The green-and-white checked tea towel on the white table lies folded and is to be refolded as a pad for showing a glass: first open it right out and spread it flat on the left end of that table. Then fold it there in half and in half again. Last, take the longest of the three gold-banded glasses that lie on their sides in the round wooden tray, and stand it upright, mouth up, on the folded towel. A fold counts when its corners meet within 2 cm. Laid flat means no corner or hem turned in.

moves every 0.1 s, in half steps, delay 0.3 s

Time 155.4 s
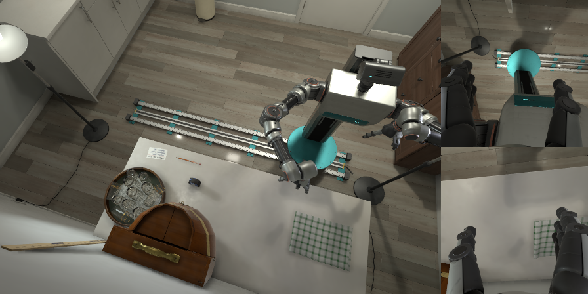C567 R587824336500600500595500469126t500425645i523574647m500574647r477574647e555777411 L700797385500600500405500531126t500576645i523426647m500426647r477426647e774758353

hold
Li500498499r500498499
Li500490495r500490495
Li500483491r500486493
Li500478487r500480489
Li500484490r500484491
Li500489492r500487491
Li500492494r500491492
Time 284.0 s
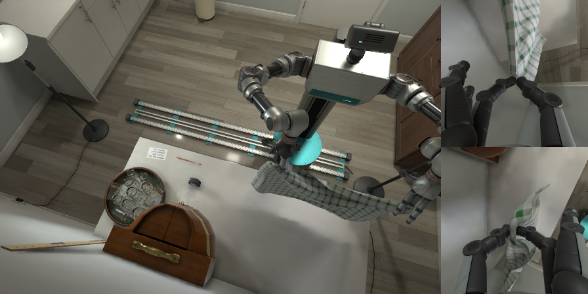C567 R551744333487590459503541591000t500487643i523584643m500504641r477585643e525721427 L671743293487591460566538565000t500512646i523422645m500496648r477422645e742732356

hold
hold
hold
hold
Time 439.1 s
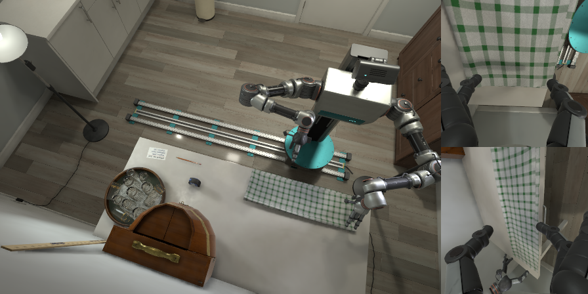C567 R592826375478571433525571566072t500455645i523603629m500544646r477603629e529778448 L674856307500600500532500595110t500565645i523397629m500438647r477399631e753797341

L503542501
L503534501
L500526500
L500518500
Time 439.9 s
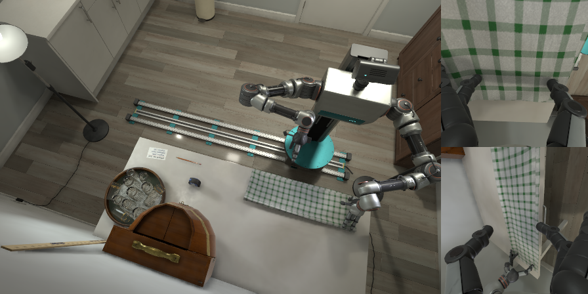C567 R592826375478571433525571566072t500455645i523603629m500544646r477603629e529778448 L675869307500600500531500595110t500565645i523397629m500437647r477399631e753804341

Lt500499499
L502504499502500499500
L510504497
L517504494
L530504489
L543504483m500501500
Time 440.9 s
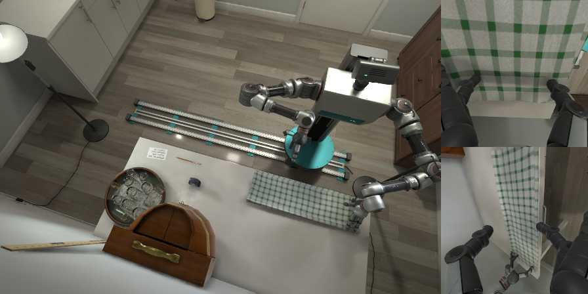C567 R592826375478571433525571566072t500455645i523603629m500544646r477603629e529778448 L682869304500600500531500595111t500564644i523397629m500436646r477399631e760804342

L553504479m500501500
L551504480t500499500
L543504486
L530504489m500501501
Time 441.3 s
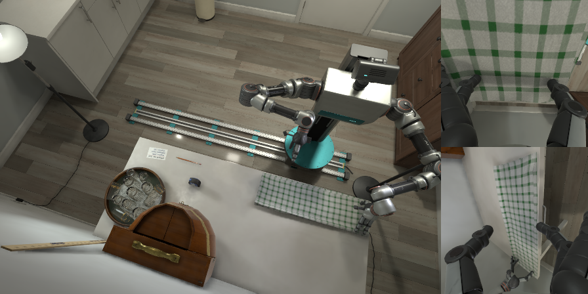C567 R592826375478571433525571566072t500455645i523603629m500544646r477603629e529778448 L693869301500600501531499595111t500565645i523397629m500437646r477399631e766803344

hold
L505504497m500502501
hold
hold
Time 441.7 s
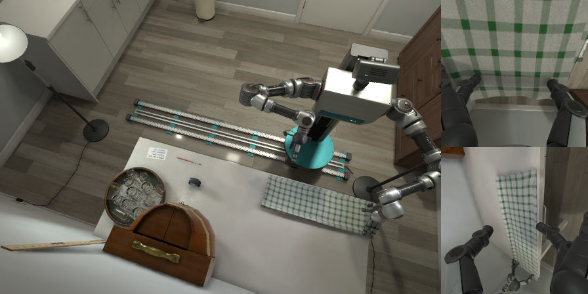C567 R592826375478571433525571566072t500455645i523603629m500544646r477603629e529778448 L702869298500600501531499595111t500565645i523397629m500436646r477399631e772803345

hold
hold
Lt500499500
Lm500502501
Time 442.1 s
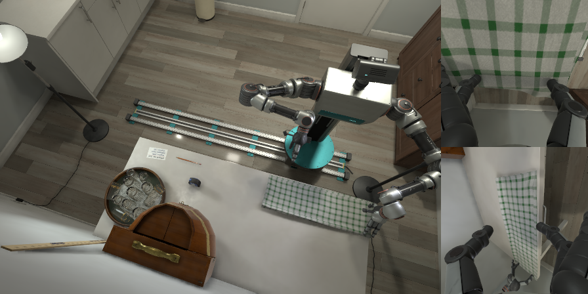C567 R592826375478571433525571566072t500455645i523603629m500544646r477603629e529778448 L702869297500600501531499595111t500565645i523397629m500437646r477399631e772803346

hold
hold
hold
hold
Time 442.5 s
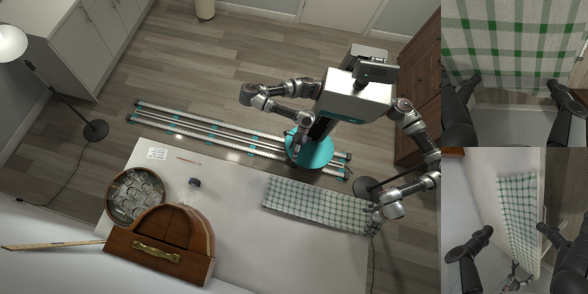C567 R592826375478571433525571566072t500455645i523603629m500544646r477603629e529778448 L702869297500600500531499595110t500565645i523397629m500437647r477399631e772803346

Lm500503501
R502502499
R510506501503496498500
R521514504507488496500
R535522507510480494500
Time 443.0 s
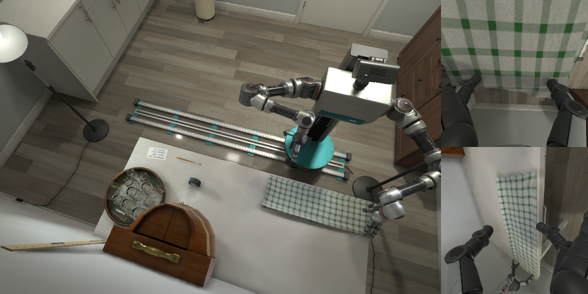C567 R592826375478571433525571566072t500455645i523603629m500544646r477603629e529778448 L702869297500600500531500595110t500565645i523397629m500437647r477399631e772803346

R548528510513474490500e501506497
R563534518515468486500e502504496 Lm500503500
R577536526517460482500e500510496
R590534532519454477500e500514493
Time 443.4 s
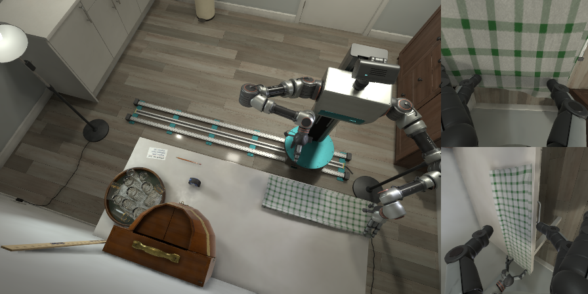C567 R597828377485574435521567571072t500455645i523603629m500544646r477603629e529779447 L702869297500600500531500595110t500565645i523397629m500437647r477399631e772803346

R600528538517452471500e499516491
R609516544516450465500e498520489
R613502548512450458500e498520492 Lm500502501
R612486546507454449500e500520496
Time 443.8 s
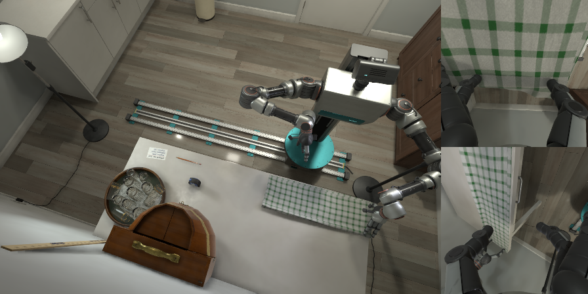C567 R617837384517583446505554584072t500455645i523603629m500544646r477603629e530781444 L702869297500600500531500595110t500565645i523397629m500437646r477399630e772804346

R610466538501460443500e499524494
R603446527496468439500e498530489
R588430510491478435500e497536490
R572418487487490436500e501532486
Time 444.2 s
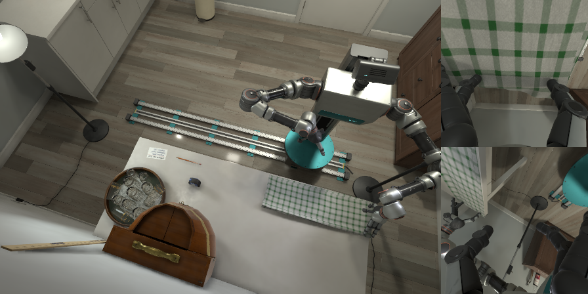C567 R639837393553576463492548587072t500455645i523603629m500544646r477603629e530783442 L702869297500600500531499595110t500565645i523397629m500437646r477399630e772804346

R554412465480504437500e506534480
R536410443478518441500e507538473
R519414423479528447500e511540465
R504426406481540458500e517540455 L500504500
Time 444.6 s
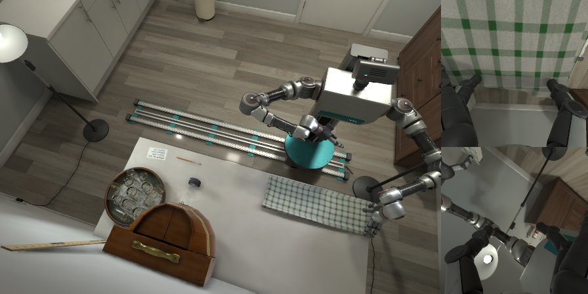C567 R660819395588537471504556583072t500455645i523603629m500544647r477603629e531789438 L702869297500600500531500595110t500565645i523397629m500437647r477399630e772804346

R493442396485548467500e525536445
R484466393490554480500e531536439
R481490395496556493500e539540434
R478518406504556507500e546540433
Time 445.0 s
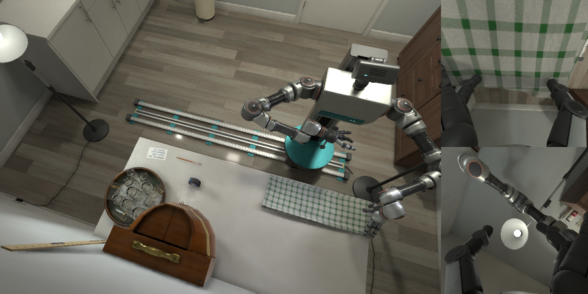C567 R664802380587503451537560571072t500454645i523603629m500544647r477603629e533794431 L702869297500600500531500595110t500565645i523397629m500437647r477399630e772804346

R479542419511552519500e549534435
R480564437519548528500e553532437
R482578455525540537500e555534443
R483584473527532544500e550532451 Lt500500501
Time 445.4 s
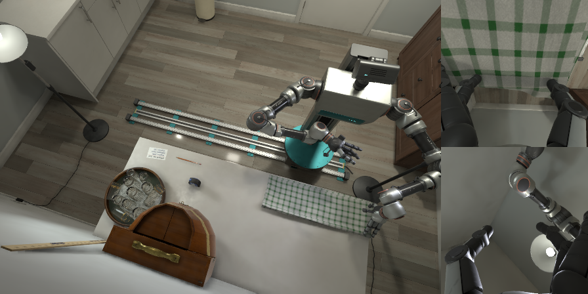C567 R660799357562497422564559549072t500454645i523603629m500544647r477603629e541801418 L702869297500600500531500595110t500564645i523397629m500437647r477399630e772803346

R487584489528526546500e552534454
R488578503530518545500e547526462 Lm500501501
R491572512530512545500e545522466
R493562519528508542500e542522470 L501504502
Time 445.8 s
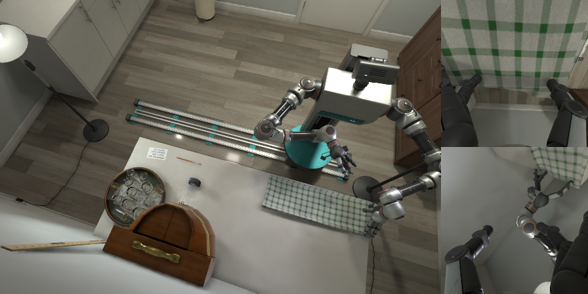C567 R655817346531527409557571541072t500454645i523603629m500544647r477603629e554811405 L702869297500600500531500595110t500565645i523397629m500437647r477399630e772803346

R494550520525504537500e535520476
R495540519520500530500e527514483 Lt500500499
R496530516516500523500e522510486
R497518511511500514500e514510492
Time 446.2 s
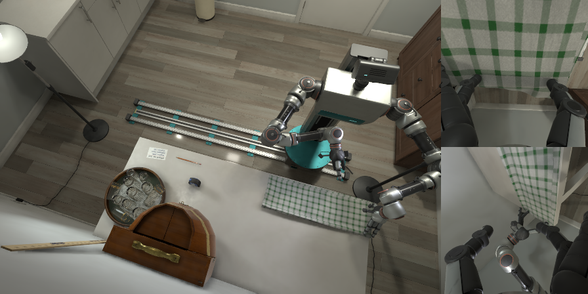C567 R652832349511552415537577552072t500454645i523603629m500544647r477603629e562815399 L702869297500600501531499595110t500565646i523397629m500437647r477399630e772803346

R499510505505500509500
R500504500 Lm500502500
hold
hold
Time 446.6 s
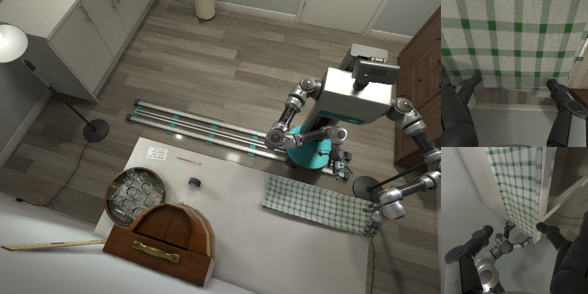C567 R651838353503561421525576560072t500454645i523603629m500544647r477603629e565817398 L702869297500600500531500595110t500564645i523397629m500437647r477399630e772803346

hold
R519506493501500497500t500496500m500504500 L502486499502496499500t500496500m500504500r500499499
R540514485 L501468497503492501500t500494501i500501501m500509501
R555520478500502496500 L501456490502484503500t500482502i500504503m500527501r500502501
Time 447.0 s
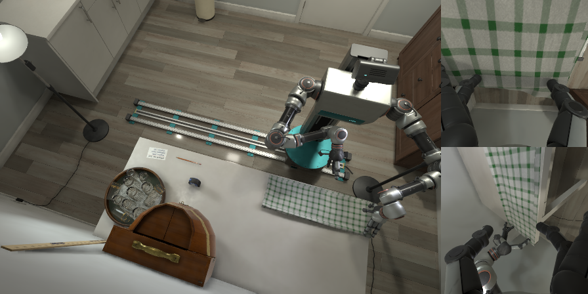C567 R651838353502561421524576560072t500454645i523603629m500544647r477603629e566817397 L702869297500600500531500595110t500565645i523397629m500437647r477399630e772804346

R562522479501502495500 L502454485500478504500t500471501i500506505m500543497r500504504e500478500
R554518481501500495500 L503464482501474509500t500503499i500499499m500495499r500497497e507478503
R543514483500500496500 L503478482503470512500t500507499m500483499r500496496e508492502
R539514483500502496500 L502486480504470514500t500514498m500473499r500495495
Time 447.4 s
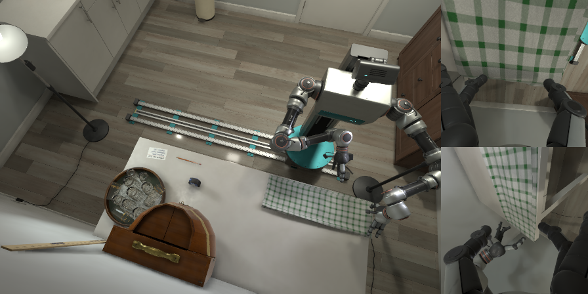C567 R660842349503562421527575560078t500451645i523603629m500547647r477603629e573819394 L702862296499600501523499597085t500555646i523400631m500453648r477401633e772801346

R537514484500502496500 L503490477504470514500
R537514484 L504490476503468512500t500503499m500495499
R537512484500500496500 L503490477503468512500
R537512484 L502490480502470515500
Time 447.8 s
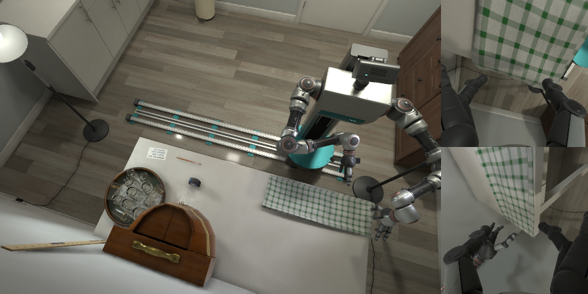C567 R670845346504562422530574560079t500451645i523603629m500548647r477603629e583821390 L703857292489599502501498600095t500558646i523398629m500445647r477399630e774799346

R537512484500502496500 L504490479502470515500
R539514483 L504490476503468512500
R536514483500500496500 L503492477503468512500
R536514483500500496500 L502496480502468515500
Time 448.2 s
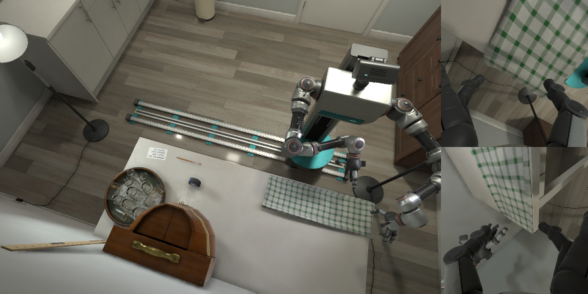C567 R679848342505562422532573560079t500451645i523603629m500548647r477603629e590823388 L703855287479598500477495597099t500559645i523398629m500442646r477398629e776800347

R536514483500502496500 L502498480502470515500
R535512484501502497500 L503500482507472515500e511500503
R530512484501500497500 L502504485509472515500
R527512483500500496500 L501506486510472517500
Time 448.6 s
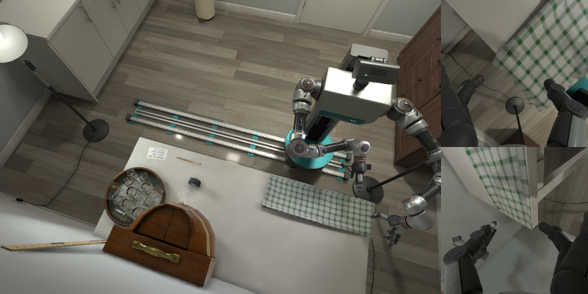C567 R688851338506562421535572559079t500451645i523603629m500548647r477603629e600826386 L704853281468595496453488587100t500559645i523397629m500442646r477398629e779801348

R525512483 L502506487513474518500
R525512483501500497500 L503508489513474518500
R525512483500502496500 L501510490513474518500
R525512483500502496500 L501512490513474518500
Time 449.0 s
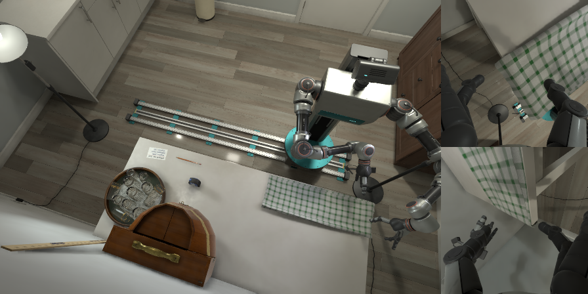C567 R694854335507562422537571559079t500451645i523603629m500548647r477603629e605827385 L704854278459591495439476576100t500559645i523397629m500442646r477398629e780802349

R522512482501500497500 L503514489513474518500
R522512482501500497500 L501514490514476519500
R524514481500500496500 L501514490514476519500
R525514483 L501514490513474518500
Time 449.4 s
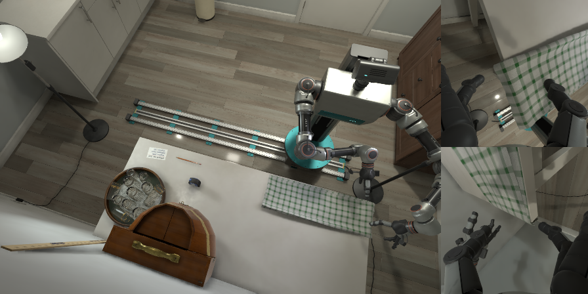C567 R700857330508562422540570559079t500451645i523603629m500548647r477603629e611829385 L704857276446584495429458557100t500559645i523397629m500442646r477398629e783806350

R523514484501500497500 L500516493513474518500
R518514484501502497500 L501516495513474518500
R519520486501502497500 L501518495513476518500
R518540484501500497500 L500536493508482514500e505516504
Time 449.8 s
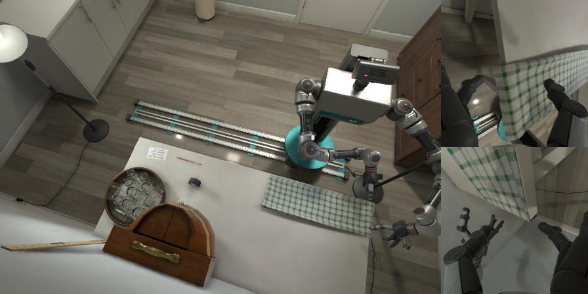C567 R705860326509562422542569559079t500451645i523603629m500548647r477603629e616830385 L704860274436576492427443538100t500559645i523397629m500442646r477398629e785810352

R517556482 L499554491505488509500e496520500
R511558487499500498500 L500558496
R505550492 L499546498
R502528499 L500524500
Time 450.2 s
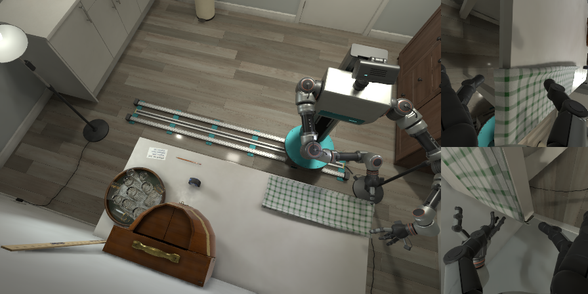C567 R709868323509562422543568559079t500451645i523603629m500548647r477603629e621833387 L704868272430570488429433523100t500559645i523397629m500442646r477398629e786814353

hold
hold
hold
R496500482 L483502510
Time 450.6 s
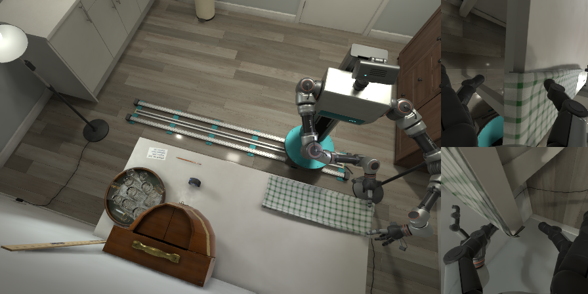C567 R710875322509562422544568559079t500451645i523603629m500548647r477603629e622836388 L704874272430570487429433523100t500559645i523397629m500442646r477398629e785817353

R491502466 L464502522
R487502456 L454500528
R488500453 L451500527
R492498460 L460500519
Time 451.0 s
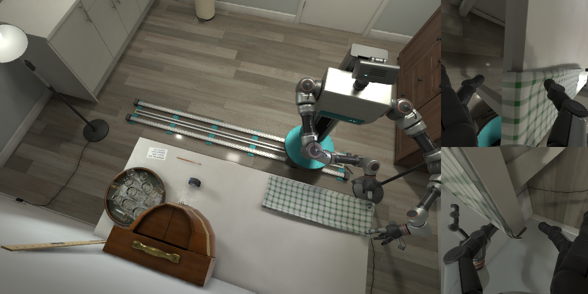C567 R709875318509562422544568559079t500451645i523603629m500548647r477603629e622836388 L700874274430570487429433523100t500559645i523397629m500442646r477398629e785817353

R497496472 L471498510
R504494484 L487496506
R509492492 L497494502
R511490495 L505492497
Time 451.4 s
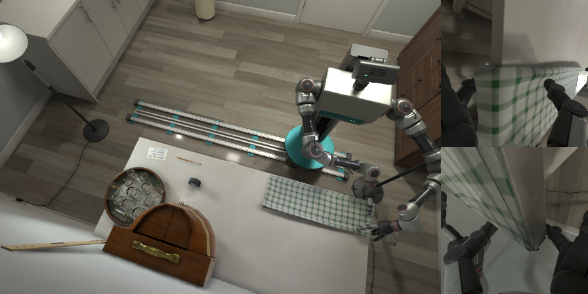C567 R707875310509562422544568559079t500451645i523603629m500548646r477603629e623834387 L692874278430570487429433523100t500559645i523397629m500442646r477398629e784817353

R511488495m500498500 L512492493e505488501
R512486497 L514490492
R513484502 L512488493
R509482504 L512484493
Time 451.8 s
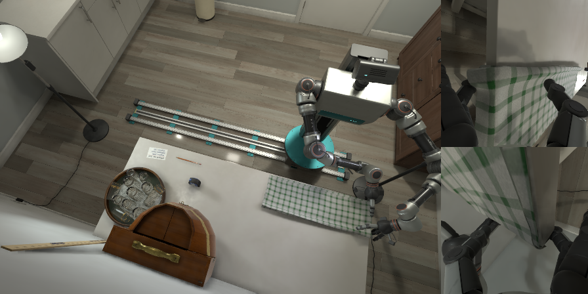C567 R710873308510562422544568559080t500451645i523603629m500548646r477603629e626833387 L692872278430570487429433523100t500559645i523397629m500442646r477398629e784816352

R507482508 L509482492
R505480509 L508480493
R503480510 L506480494
R502484511 L504482495
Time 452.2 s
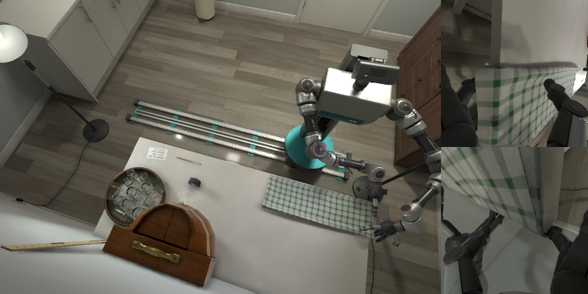C567 R712869308509562422544568559079t500451645i523603629m500548646r477603629e628832387 L694870276430570487429433523100t500559645i523397629m500442646r477398629e785815352

R500488507 L502484496
R495494499 L501486502
R492498491 L500490507
R493498488 L500494507
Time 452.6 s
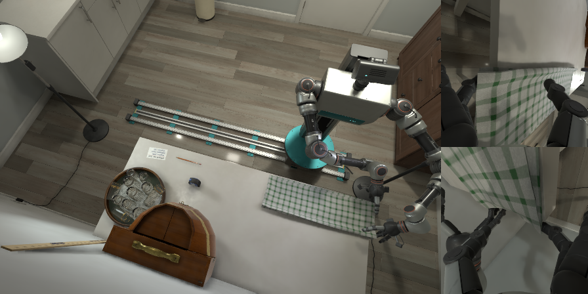C567 R712865311510562422544568559079t500451645i523603629m500548646r477603629e627830386 L696865275430570487429433523100t500559645i523397629m500442646r477398629e785813352

R493498488 L500496507
hold
hold
hold
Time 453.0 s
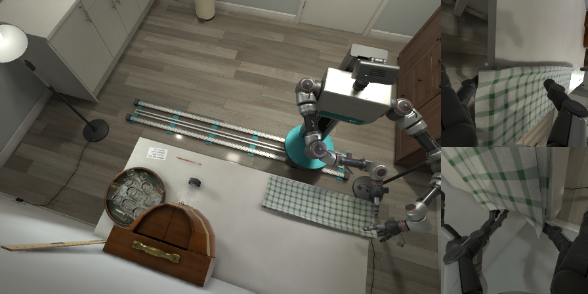C567 R711865309510562422544568559079t500451645i523603629m500548646r477603629e626829386 L696863277430570487429433523100t500559645i523397629m500442646r477398629e786812353

R501502502t500502500m500497500 L503500501t500494500m500504500
Rt500504500m500495500 L504502500t500492500m500506500
R502502503m500494500 L504502500t500493500
R502504503m500495500 L504502500t500497500m500506500
R504504502t500502500m500495500 L504502500m500506500
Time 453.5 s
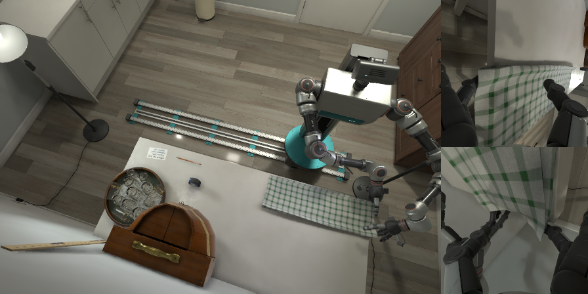C567 R711865309510562422544568559076t500452645i523603629m500546646r477603629e626829386 L696864277430570487429433523093t500556645i523397629m500445646r477398629e787812353

R504502502t500502500m500495500 L504504500m500506500
R502502503t500502500m500495500 L504504500t500498500m500506500
R502502503t500504500m500495500 L504502500t500497500m500506500
R502504503t500505500m500495500 L504502500t500496500m500506500
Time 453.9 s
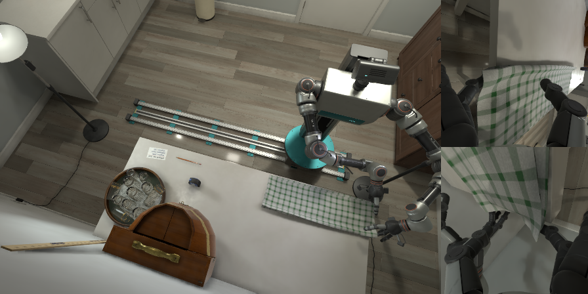C567 R711866309510562422544568559068t500455645i523603629m500540646r477603629e627830386 L697864277430570487429433523084t500553645i523397629m500451646r477398629e787812353

R502504503m500495500 L504502500t500496500m500506500
R502502503t500505500m500495500 L504504500t500496500m500505500
R502502503t500505500m500495500 L504504500t500496500m500505500
R502502503t500505500m500495500 L503502498t500496500m500505500
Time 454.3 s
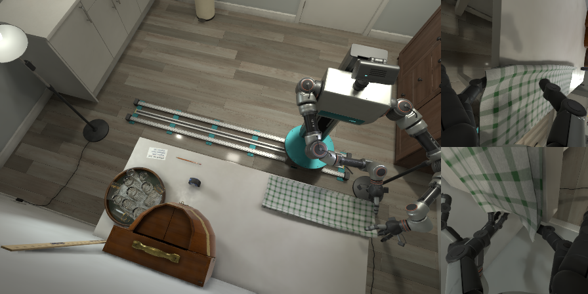C567 R712866310510562422544568559059t500459645i523603629m500535646r477603629e627830386 L698865277430570487429433523074t500550645i523397629m500458646r477398629e788813354

R502502503t500505500m500495500 L503502498t500496500m500505500
R502504503t500505500m500495500 L503502501t500496500m500505500
R502504503t500505500m500495500 L504502500t500495500m500505500
R502502503t500505500m500495500 L504504500t500495500m500505500
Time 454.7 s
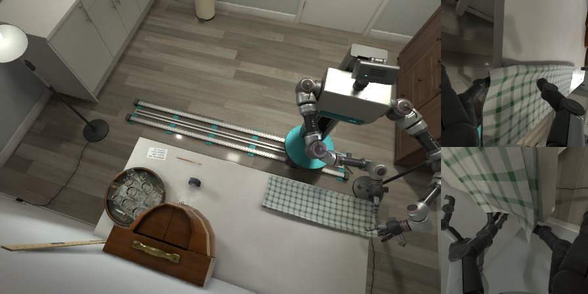C567 R712867311510562422544568559050t500463645i523603629m500530646r477603629e627831386 L699865276430570487429433523066t500547645i523397629m500463646r477398629e788813354

R502502503t500505500m500495500 L504504500t500495500m500505500
R502504503t500505500m500495500 L504502500t500495500m500505500
R503504505t500505500m500495500 L504502500t500495500m500505500
Rt500505500m500495500 L503502501t500495500m500505500
